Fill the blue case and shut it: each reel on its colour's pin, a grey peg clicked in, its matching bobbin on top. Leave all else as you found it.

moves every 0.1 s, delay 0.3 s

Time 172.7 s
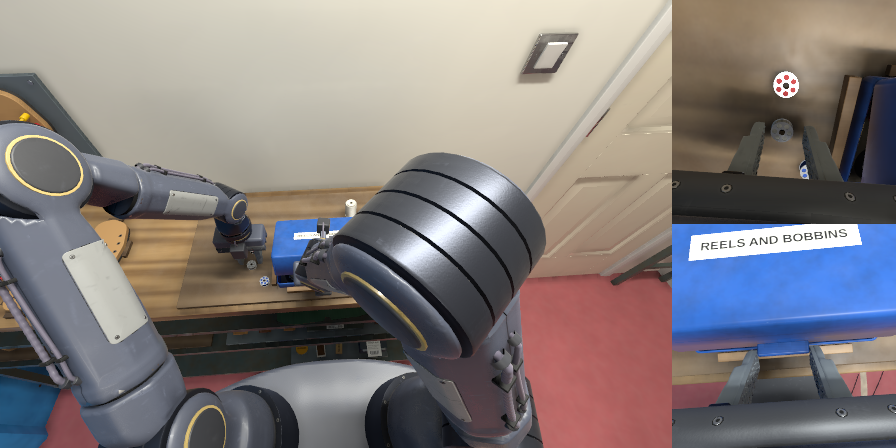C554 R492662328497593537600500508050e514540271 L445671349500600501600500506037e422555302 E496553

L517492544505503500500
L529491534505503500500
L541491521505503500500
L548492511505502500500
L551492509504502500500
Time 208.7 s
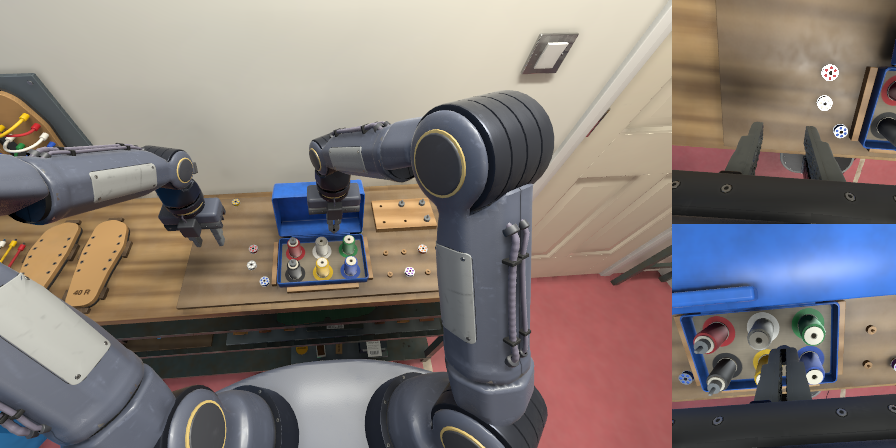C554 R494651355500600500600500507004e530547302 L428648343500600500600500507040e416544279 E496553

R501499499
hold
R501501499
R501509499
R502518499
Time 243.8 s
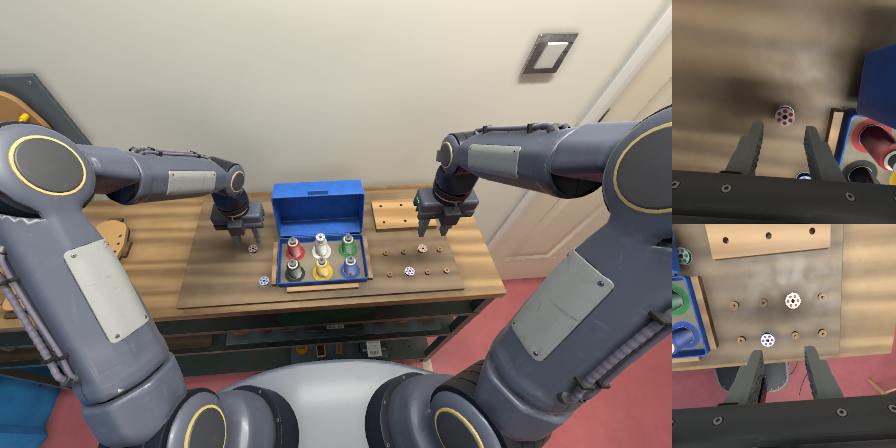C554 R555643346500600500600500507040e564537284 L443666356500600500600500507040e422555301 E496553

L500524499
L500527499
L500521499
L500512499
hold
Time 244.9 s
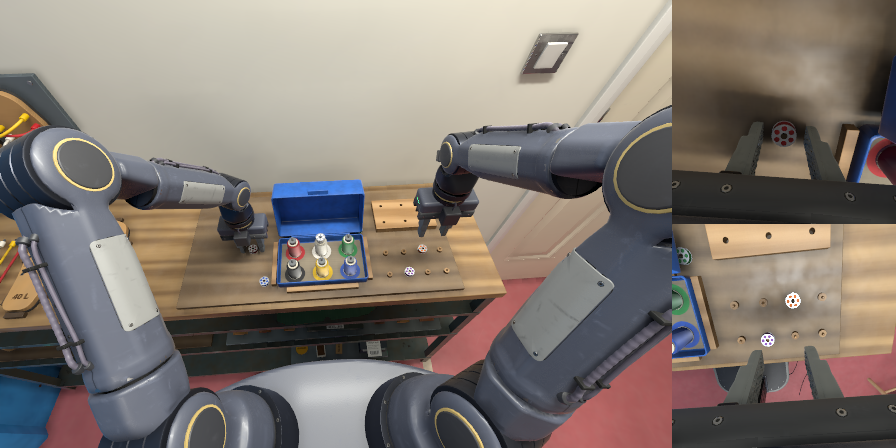C554 R555643346500600500600500507040e564537284 L443678356500600500600500507040e423561307 E496553

hold
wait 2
L501488499
L502475499
L508464498
L517458497
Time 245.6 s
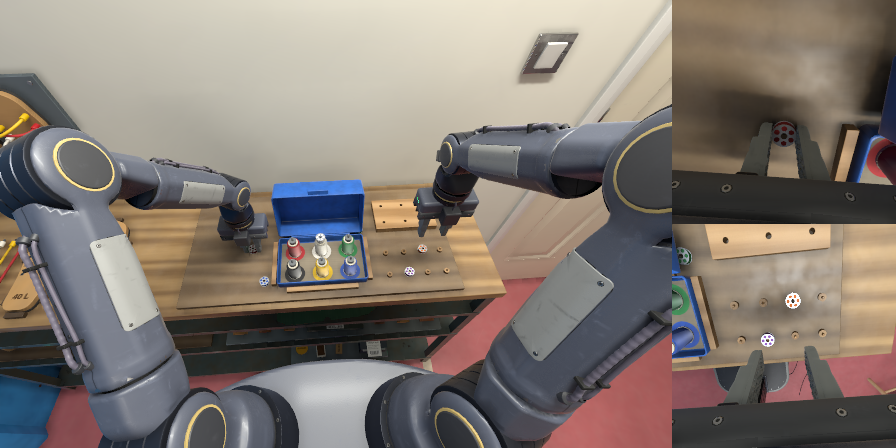C554 R555643346500600500600500507040e564537284 L443677356500600500600500507023e423560306 E496553

L528461497
L537468496
L543475496
L544481496
L538488496
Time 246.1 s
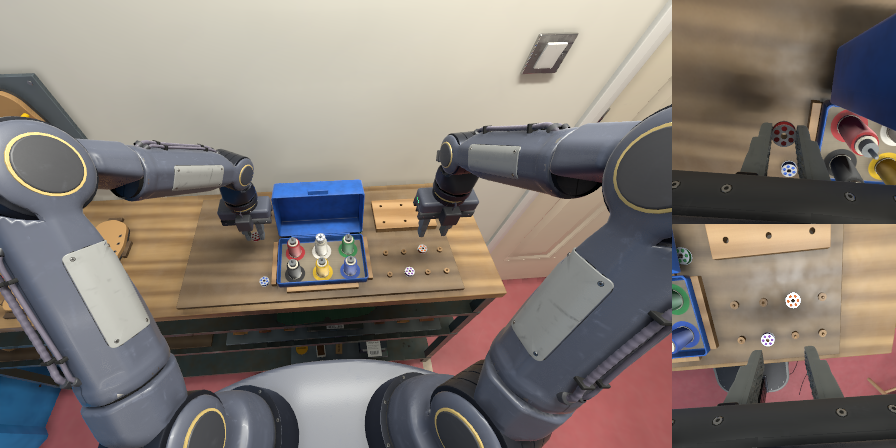C554 R555643346500600500600500507040e564537284 L451659356500600500600500507023e425552299 E496553

L527494496
L515497498
hold
hold
hold
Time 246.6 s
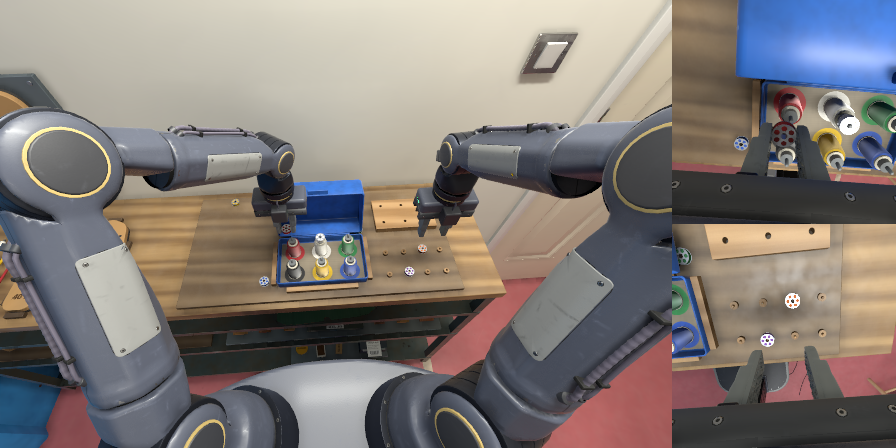C554 R555643346500600500600500507040e564537284 L472650354500600500600500507023e435549299 E496553

hold
hold
hold
L499500498
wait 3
L499507500
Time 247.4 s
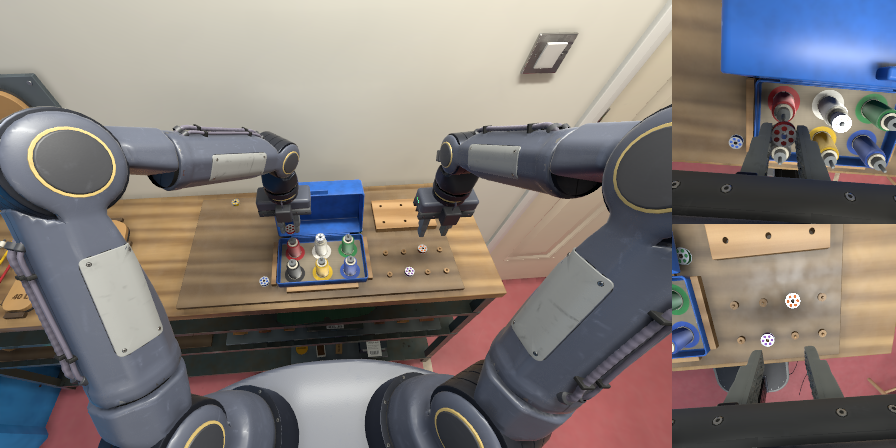C554 R555643346500600500600500507040e564537284 L472651353500600500600500507023e435549299 E496553

L499515500
L500519499
L500518499e499509510
L500516499
L500511499
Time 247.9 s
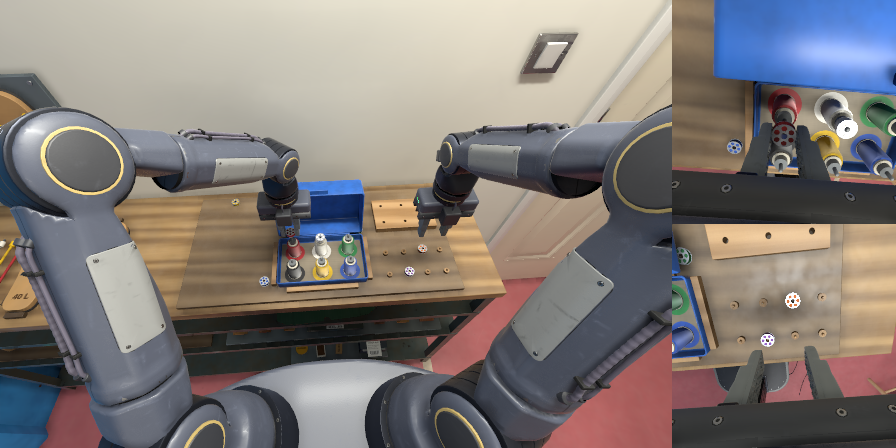C554 R555643346500600500600500507040e564537284 L472656354500600500600500507023e436551301 E496553

L499506498
hold
hold
L500500499500500500514
hold
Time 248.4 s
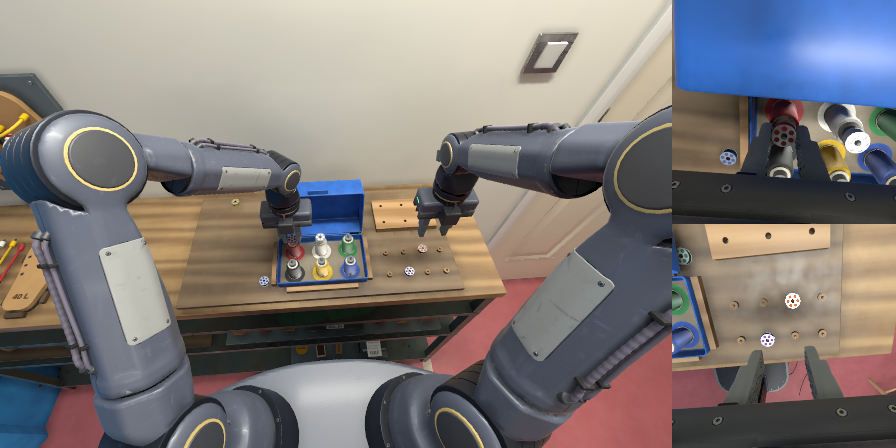C554 R555643346500600500600500507040e564537284 L472661354500600500600500507023e436553304 E496553

hold
hold
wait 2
L499492500
L499481500
L489478499501500500503
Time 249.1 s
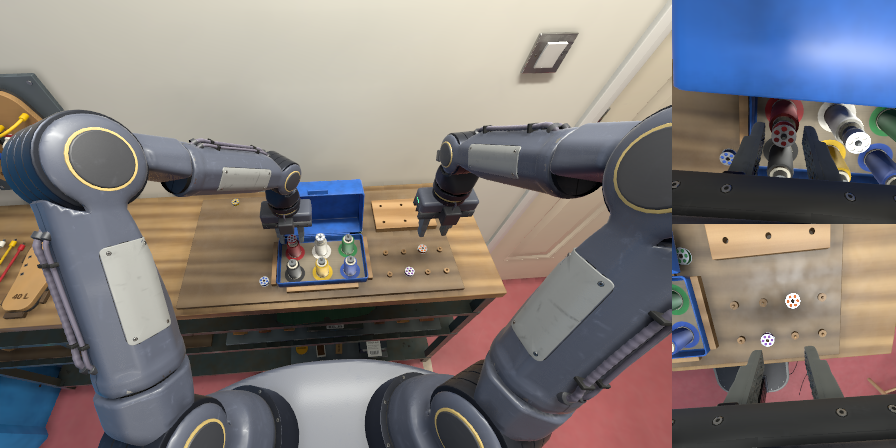C554 R555643346500600500600500507040e564537284 L472661353500600500600500507037e436553304 E496553

L469486499
L454496500502499500500
L449504501503500500500
L452509508503500500500
L458510522503500500500
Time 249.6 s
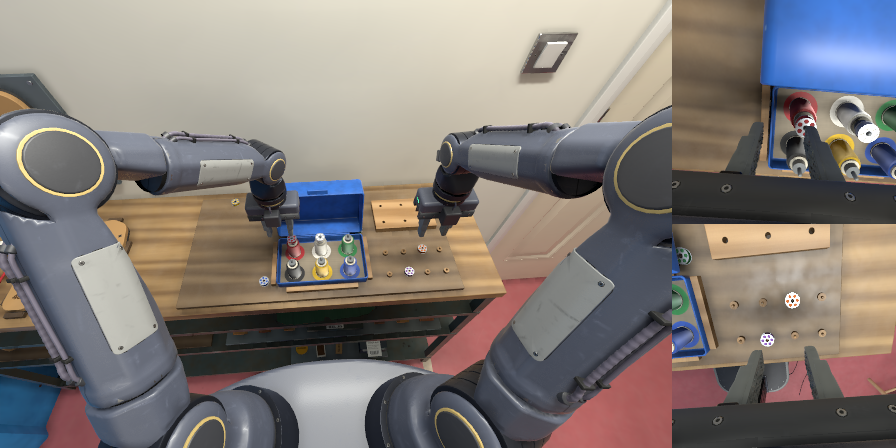C554 R555643346500600500600500507040e564537284 L460654354500600502600500507040e429550297 E496553

L466509535503500501500
L471509542503500501500
L474509544503500500500
L476509545503500500500
L477508545503500501500
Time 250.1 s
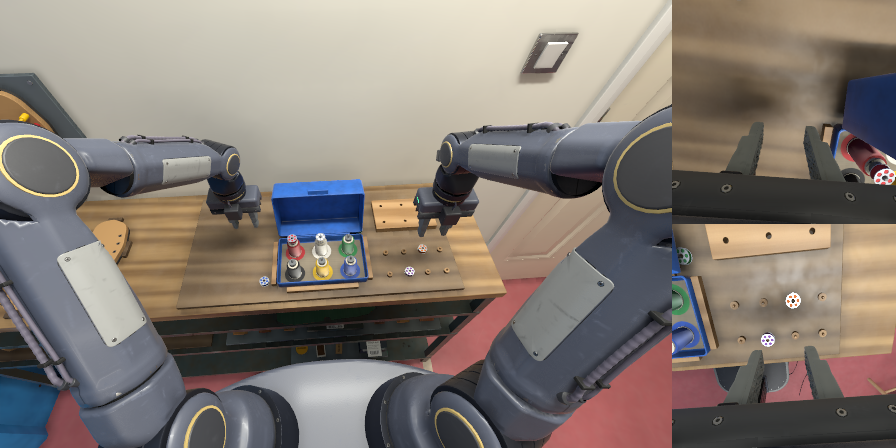C554 R555643346500600500600500507040e564537284 L439660368500600507600500507040e421556302 E496553

L476508546504500501500
L479507540
L483506531503500500500
L489503521
L495500509
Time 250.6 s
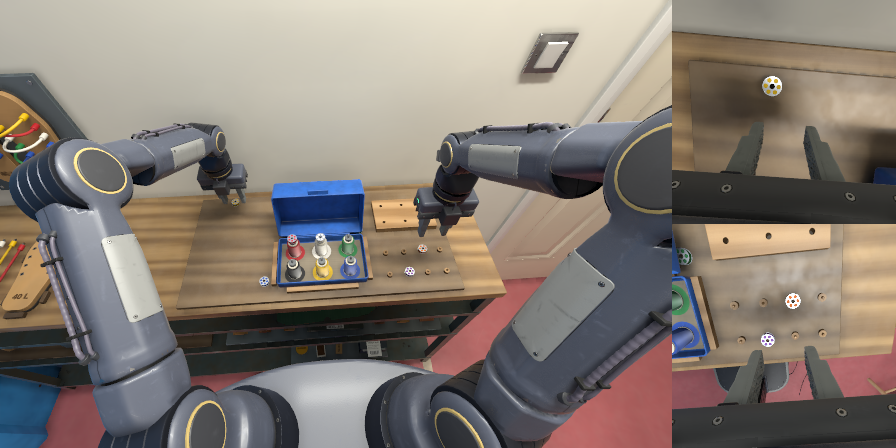C554 R555643346500600500600500507040e564537283 L426665392499599512600500507040e420572315 E496553

L500499501
hold
hold
hold
hold
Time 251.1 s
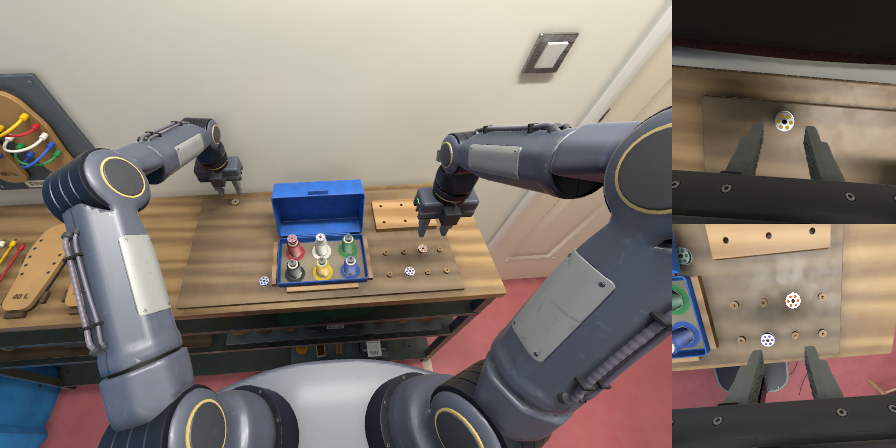C554 R555643346500600500600500507040e564537283 L423666398499599514600500507040e420577318 E496553

L501499499
hold
L501499499
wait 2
L500511498
L500523498
L500527499
L500521499
L500512499
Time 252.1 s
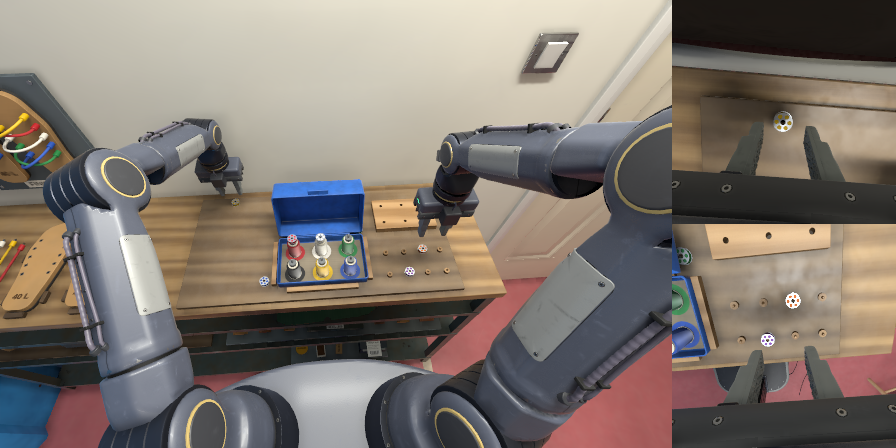C554 R555643346500600500600500507040e564537284 L423669398499599514600500507040e420579319 E496553

L500503499
hold
L500499499500500500460
L500499499
hold
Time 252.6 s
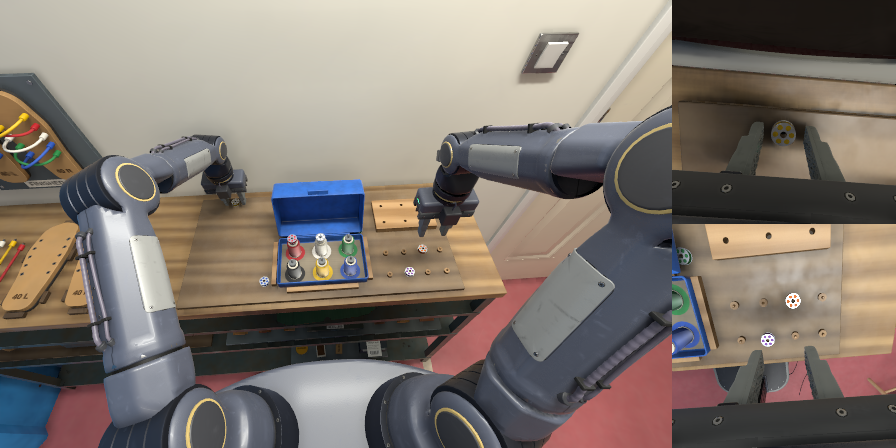C554 R555643346500600500600500507040e564537283 L423677398499599514600500507040e420582320 E496553

hold
hold
hold
hold
hold
L502489496e497495497
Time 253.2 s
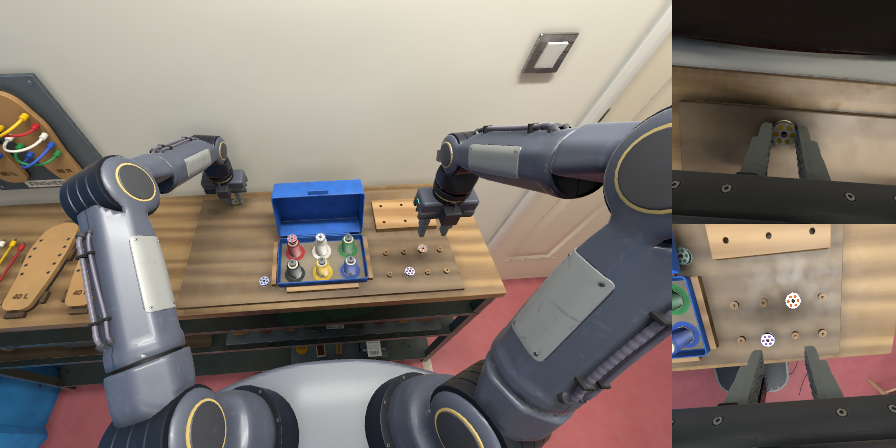C554 R555643346500600500600500507040e564537283 L423677398499599514600500507023e420582320 E496553

L504479491
L512478477
L520483462
L524485454
L525487454
L524488455
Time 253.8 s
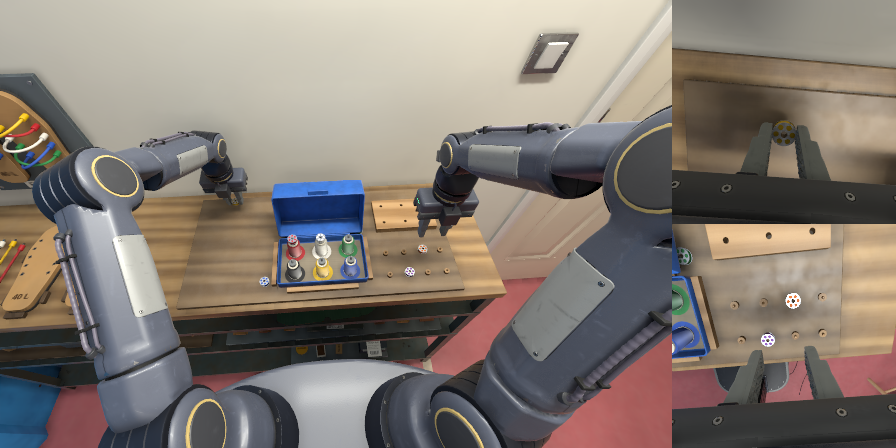C554 R555643346500600500600500507040e564537283 L428669389499599514600500507023e419571313 E496553

L525487454
L525487454
L526488457
L532488464
L539487470
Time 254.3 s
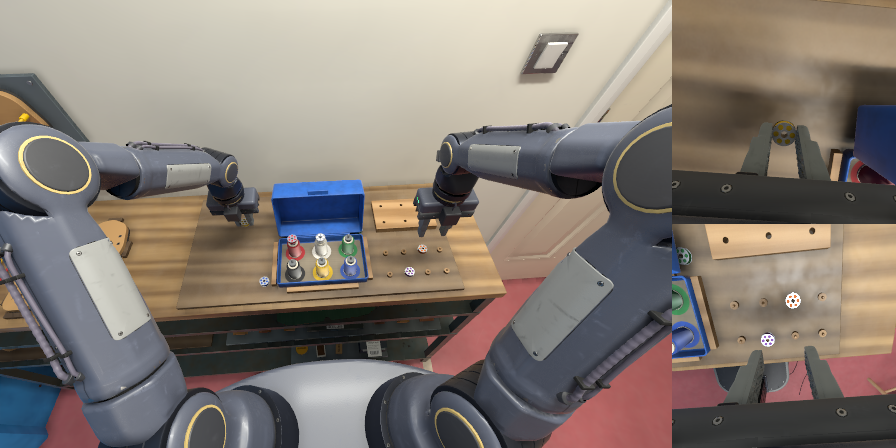C554 R555643346500600500600500507040e564537284 L440663366499599514600500507023e422556302 E496553

L544487476
L546487481e517493496
L548487482
L547488482
L548488482
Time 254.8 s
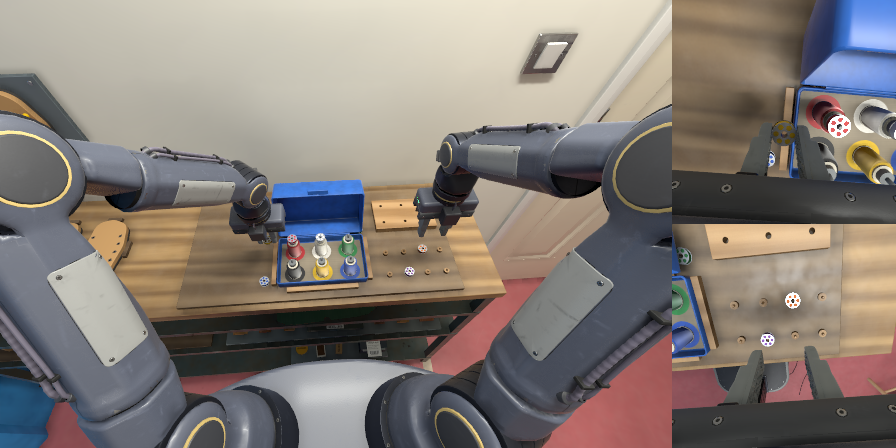C554 R555643346500600500600500507040e564537284 L463656349499599514600500507023e432545292 E496553

L547488483
L538493486
L526498490
L514500494
hold
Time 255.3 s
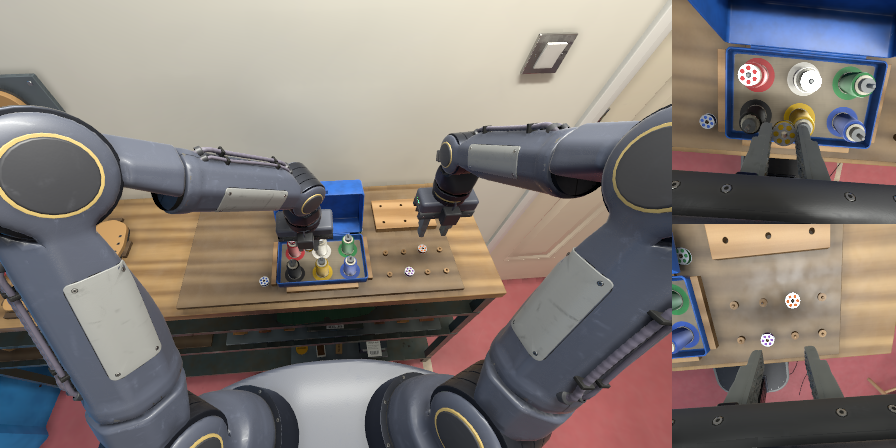C554 R555643346500600500600500507040e564537284 L486650341499599514600500507023e441543291 E496553

hold
hold
hold
hold
L498499499
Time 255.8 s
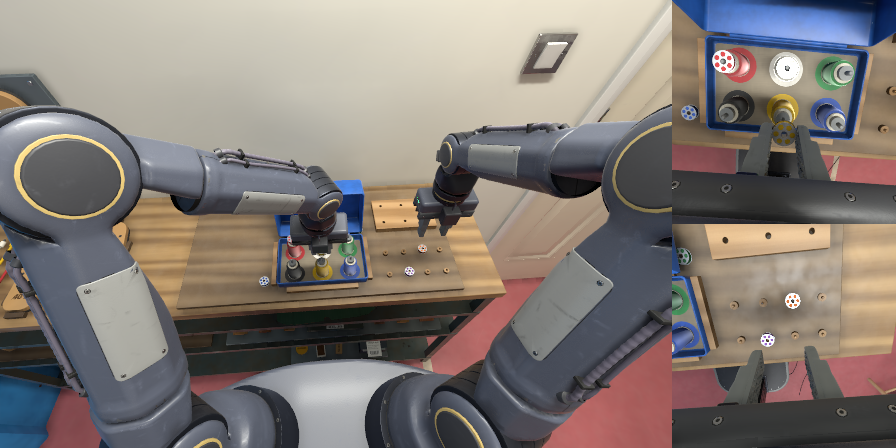C554 R555643346500600500600500507040e564537284 L491650339499599514600500507023e445543291 E496553

hold
L499500499
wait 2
L500507499
L500515499
L500518499
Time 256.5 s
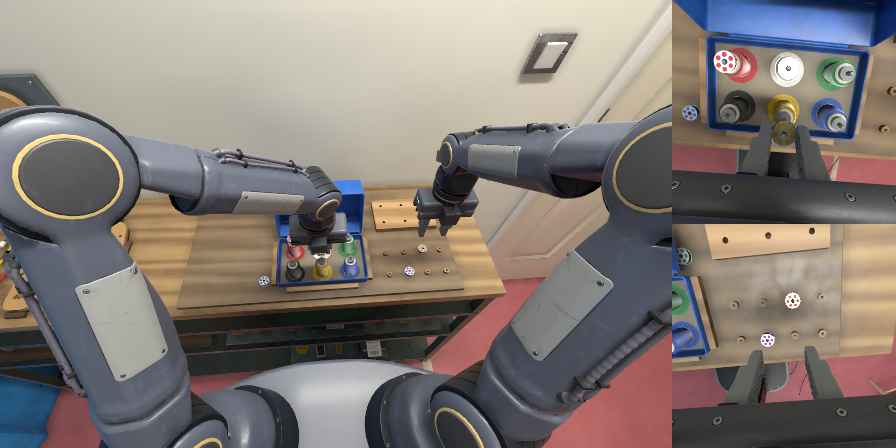C554 R555643346500600500600500507040e564537284 L491650339499599514600500507023e445543291 E496553

L500518499
L499515499
L499511499
L500506499
L500502499
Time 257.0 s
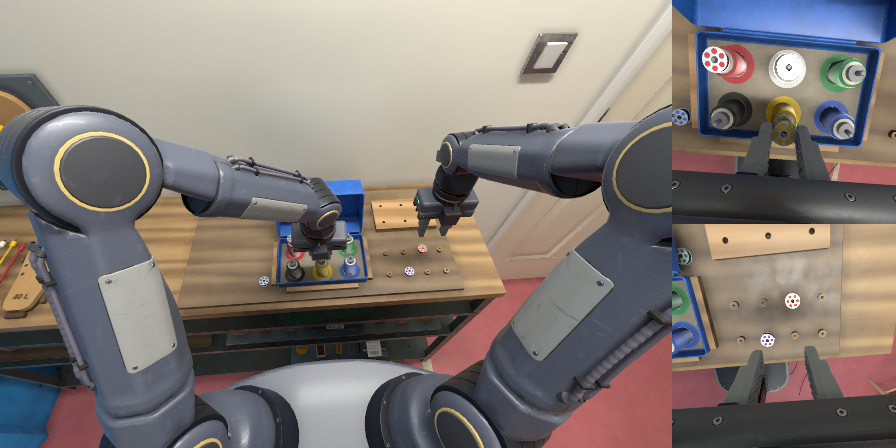C554 R555643346500600500600500507040e564537284 L491658339499599514600500507023e448545295 E496553

hold
hold
L499500499500500500514
hold
hold
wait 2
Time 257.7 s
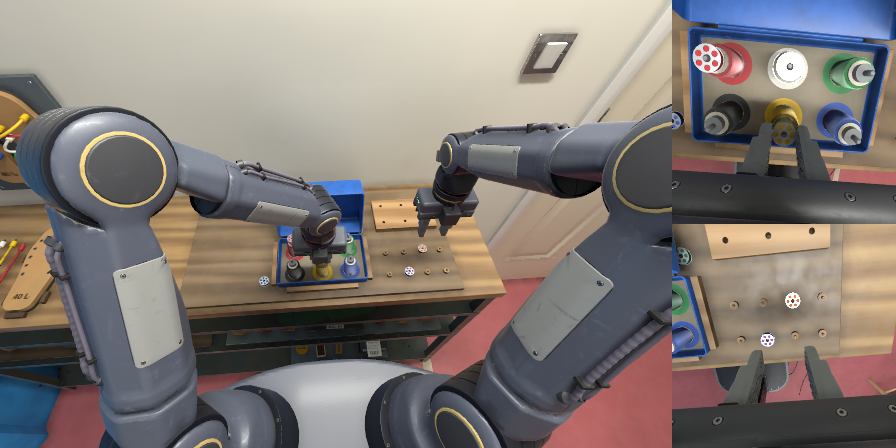C554 R555643346500600500600500507040e564537284 L491661339499599514600500507023e450546297 E496553

L500499499
L500492499
L499479499
L495473498500504500503
L488475497499512500500
L483485496498517500500
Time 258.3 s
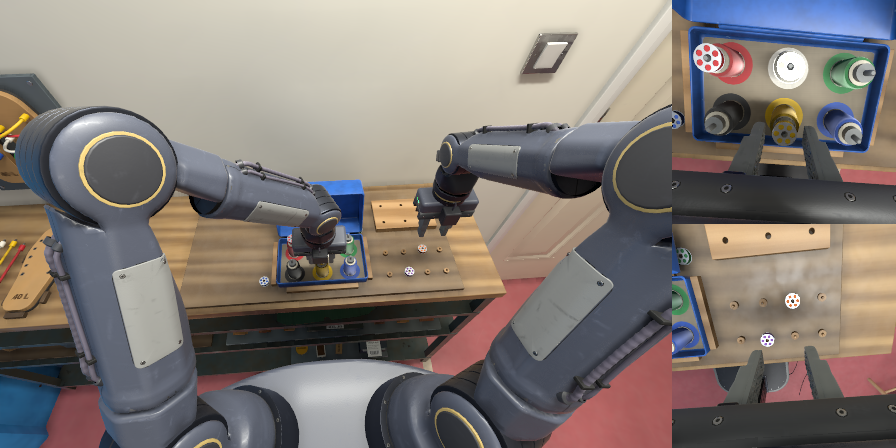C554 R555643346500600500600500507040e564537284 L491659339499599514600500507037e448545294 E496553

L480497496498518500500
L480505495498518501500
L480507495498519501500
L480507496498519501500
L480507495498519501500
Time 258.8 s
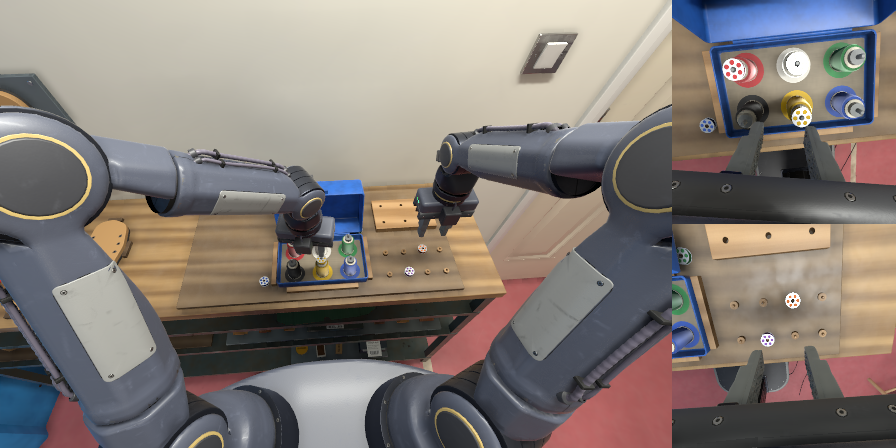C554 R555643346500600500600500507040e564537284 L484651337502599511598500481040e437543290 E496553

L480507495498518501500
L480507495498519501500
L480507495498519501500
L480507496498519501500
L479507496498519502500e484507502
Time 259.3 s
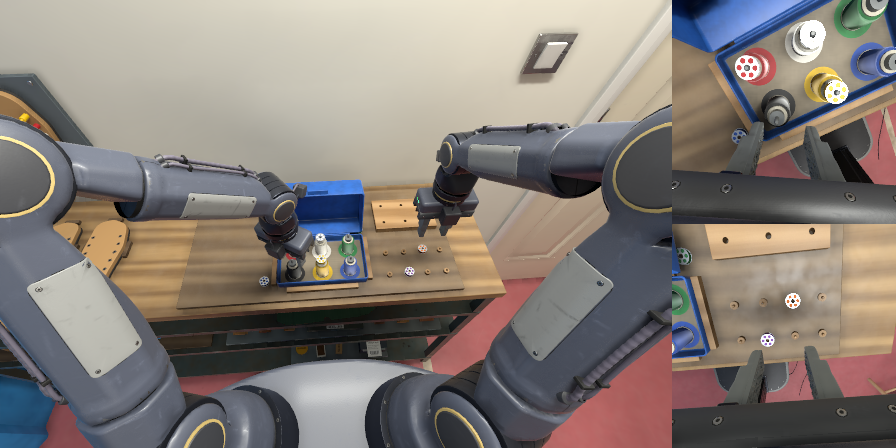C554 R555643346500600500600500507040e564537284 L474655336504600507587500451040e430545290 E496553

L480507495499519502500
L480508495499519502500
L480508495499518502500
L481511496499516502500
L486515497499512501500
